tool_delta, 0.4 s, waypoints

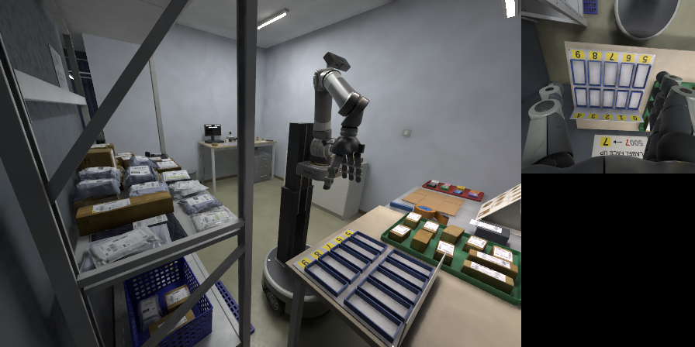R 329 249 717, 0 100 0, 79 0 62, 152, tips 0 -92 176, 30 90 178, 0 90 178, -30 90 178. Base. Camera 1434, 1 31 95, 100 -3 0

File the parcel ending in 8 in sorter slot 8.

R501500500 B581499482
